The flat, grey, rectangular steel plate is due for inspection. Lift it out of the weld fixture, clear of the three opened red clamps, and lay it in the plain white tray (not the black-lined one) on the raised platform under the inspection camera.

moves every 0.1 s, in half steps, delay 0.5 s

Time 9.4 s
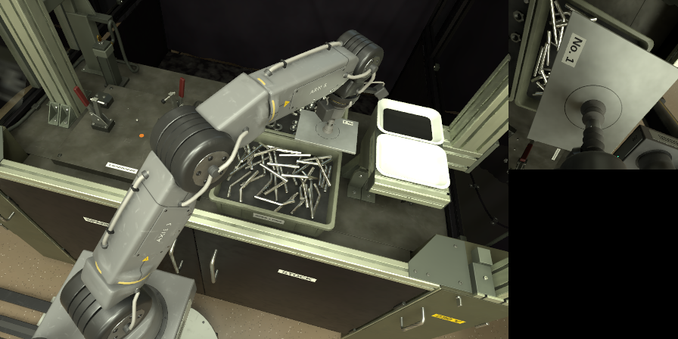C555 R551636377500600500541500409000e478592326

B500458500
B500466500
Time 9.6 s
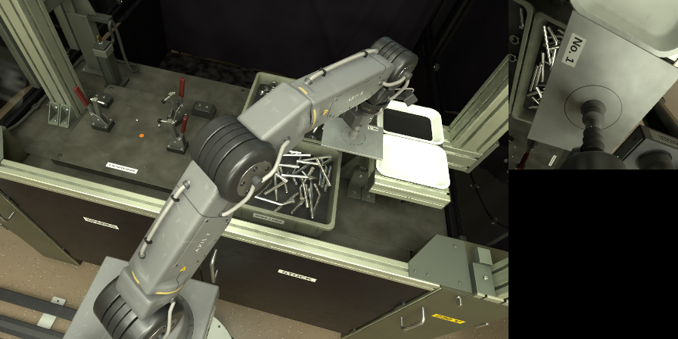C555 R568636372500600500541500409000e499592320

B500474500
B500482500
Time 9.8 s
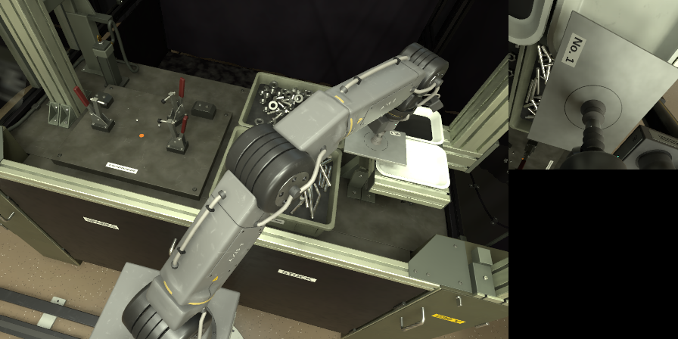C555 R580636369500600500541500409000e510592316

B500490500
hold
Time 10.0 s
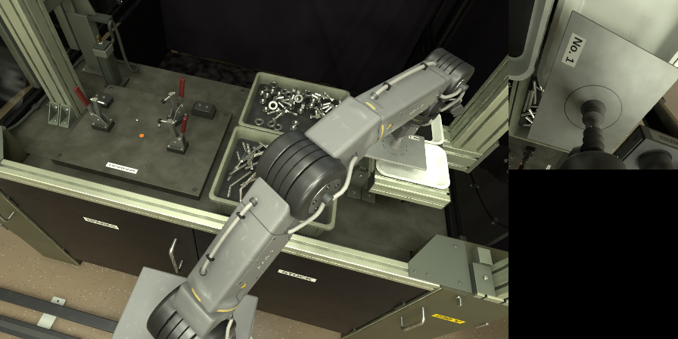C555 R590636366500600500541500409000e520592314

hold
R500510502
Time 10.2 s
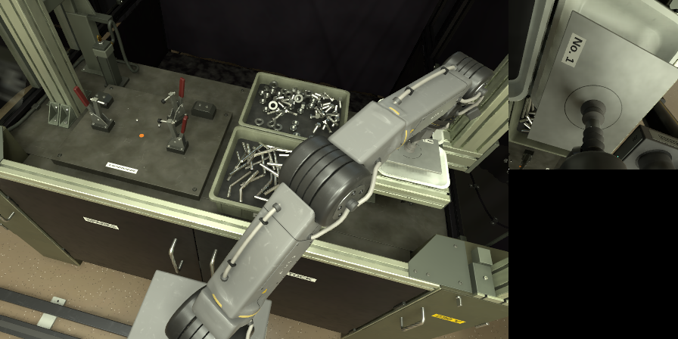C555 R596636365500600500541500409000e526592312

R504526502
R504530502
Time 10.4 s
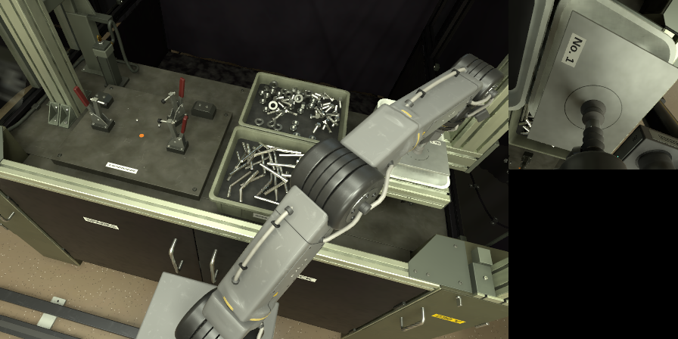C555 R598636364500600500541500409000e528592312

R500524500
R498518500
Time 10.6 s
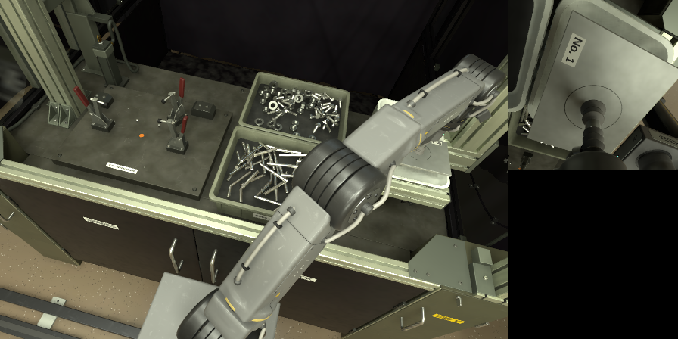C555 R598636364500600500541500409000e528592312

R500512498
R500504498
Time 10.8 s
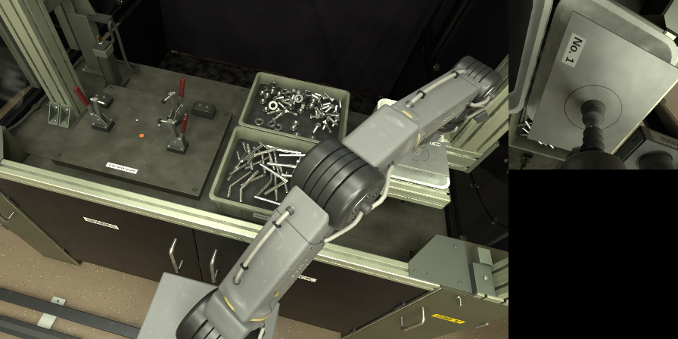C555 R598639365500600500541500409000e528593312

hold
hold
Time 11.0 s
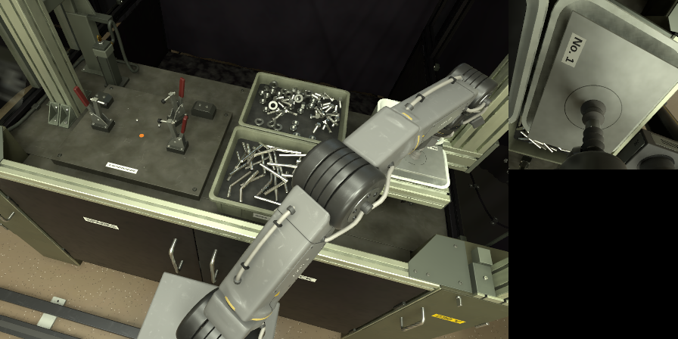C555 R599642365500600500541500409000e529593312

R500504498500498500530
hold
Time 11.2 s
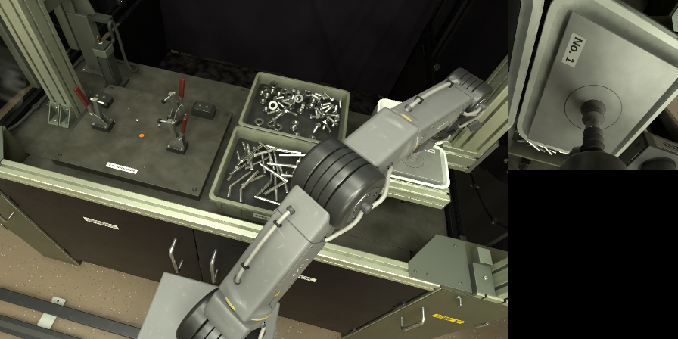C555 R599644365500600500541500409000e529593312

hold
R500504498498500498500
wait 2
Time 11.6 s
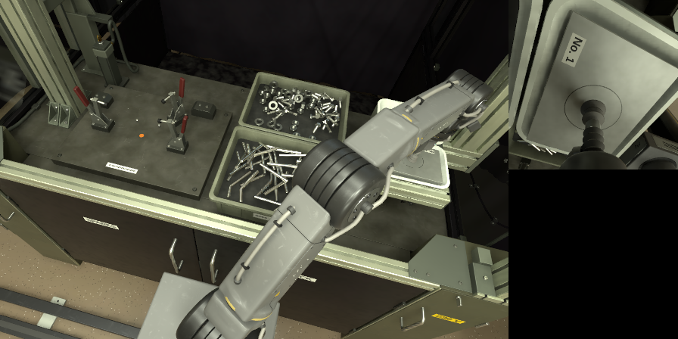C555 R599644365500600500541501409000e529593312

R500494502
R500480502
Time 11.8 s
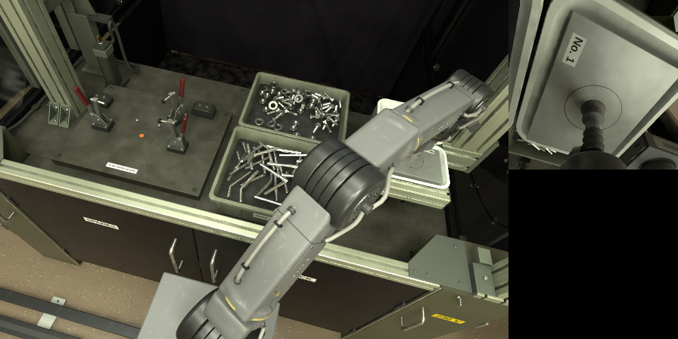C555 R598644365499600501541501409000e529593312

R500460498
R498438490
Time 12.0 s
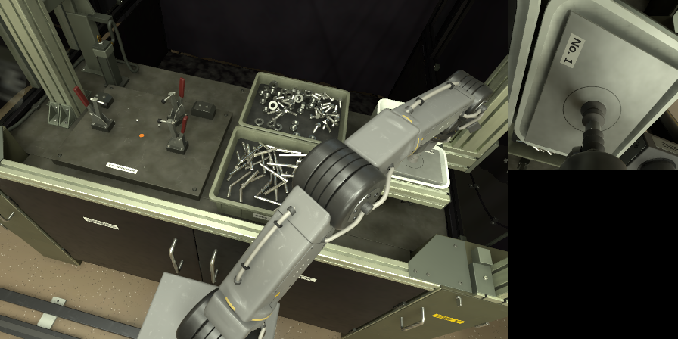C555 R599645364500600500541500409040e529593312

R493426480
R491424468
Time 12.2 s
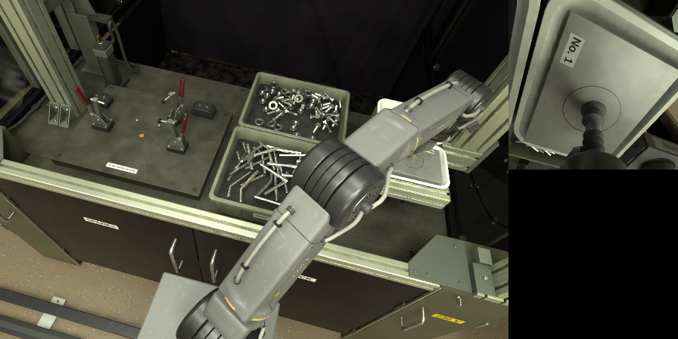C555 R599645364500600500541500409040e529593312

R491436466
R491456472
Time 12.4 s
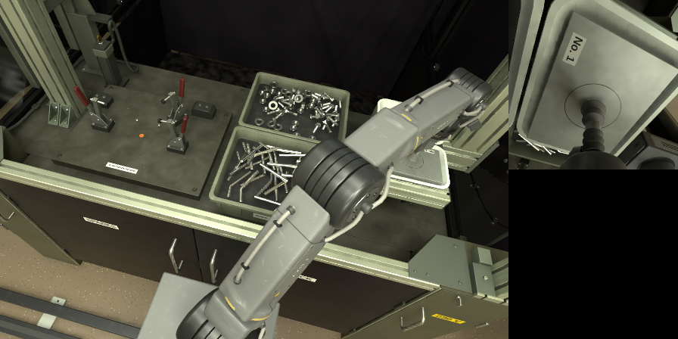C555 R598643365500600500541500409040e529593312

R494476484
R498490492
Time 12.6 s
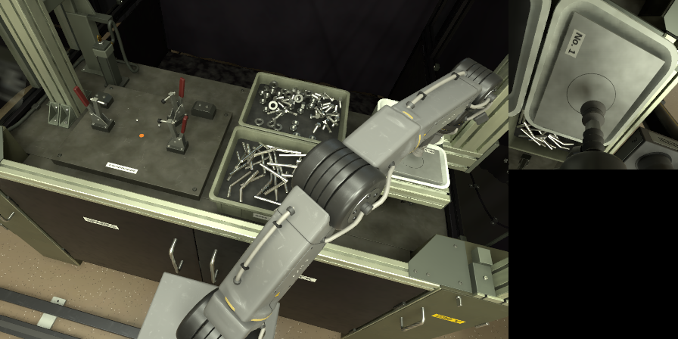C555 R598634363500600500541500409040e528591311

hold
hold
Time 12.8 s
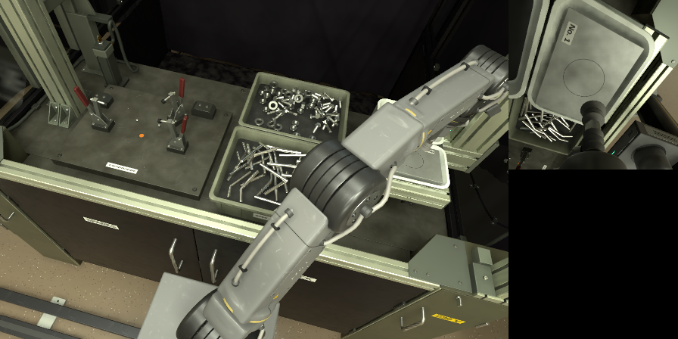C555 R597626359500600500541500409040e527589308

hold
hold
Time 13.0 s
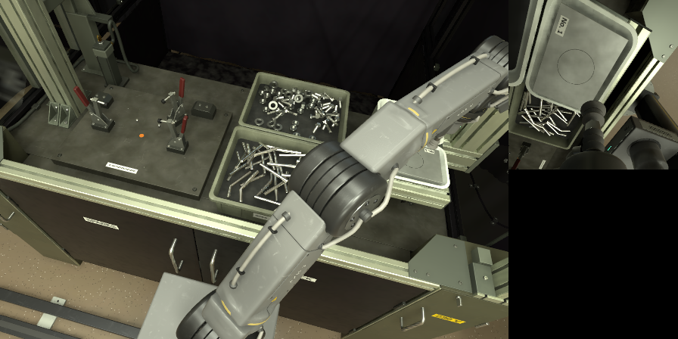C555 R596622356500600500541500409040e526588307

hold
hold
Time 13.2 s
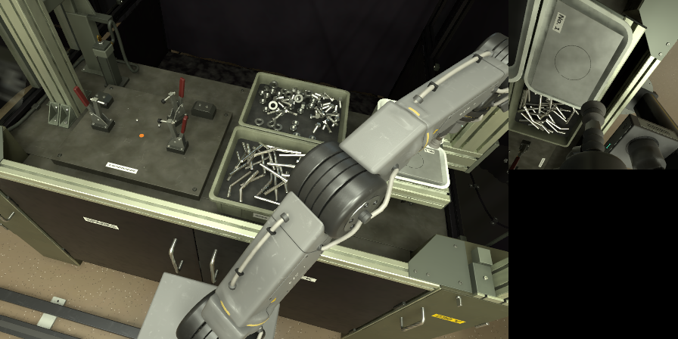C555 R596621356500600500541500409040e526588307

hold
hold
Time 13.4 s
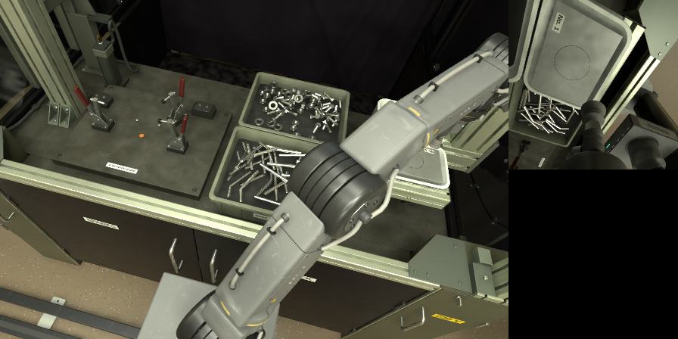C555 R596621356500600500541500409040e526588307

hold
hold
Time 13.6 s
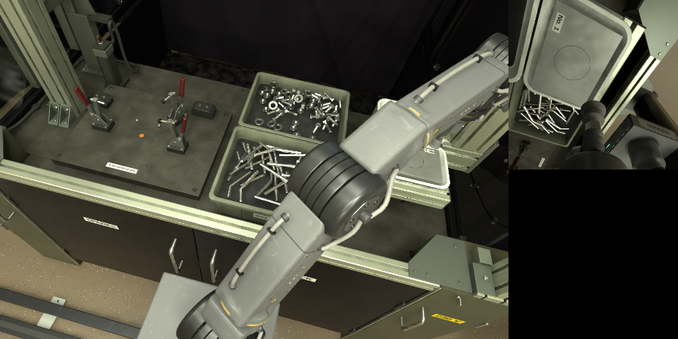C555 R596621356500600500541500409040e526588307

hold
hold
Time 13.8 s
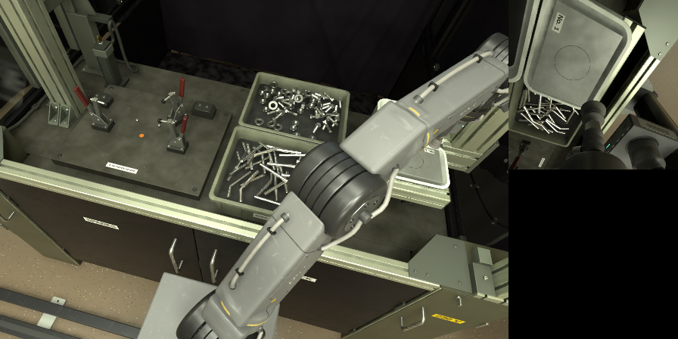C555 R596621356500600500541500409040e526588307

hold
hold
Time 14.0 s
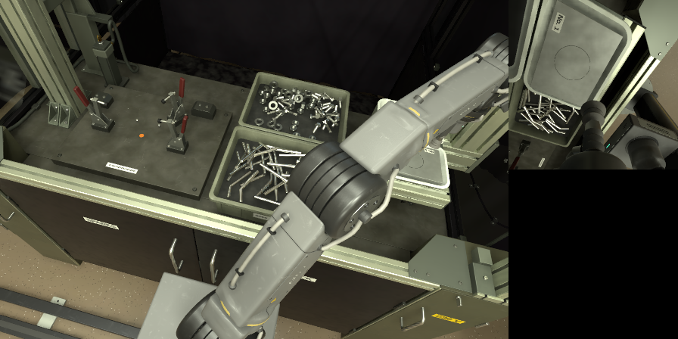C555 R596621356500600500541500409040e526588307

done
